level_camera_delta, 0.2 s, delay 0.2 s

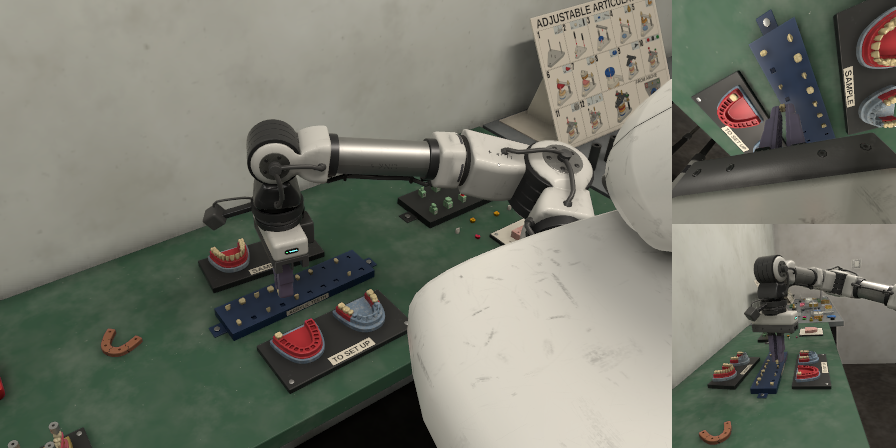R -83 631 702, 0 100 0, -35 0 94, 7. Base. Camera 689, -1 60 80, 100 1 0

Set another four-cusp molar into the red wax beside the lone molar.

R502496475499536500493
